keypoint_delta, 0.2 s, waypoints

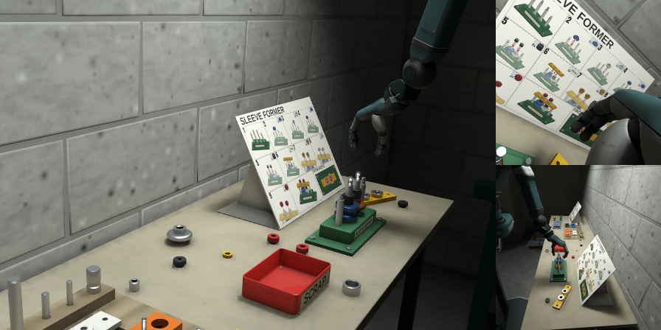R 325 353 1367, 3 100 3, -64 0 77, 56, tips 15 11 124, 24 83 125, 6 82 125. Base. Camera 555, 2 29 96, 100 -6 0

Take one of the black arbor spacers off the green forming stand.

R482504461499500498493500492t500500500i500500500m500500500 B500500500
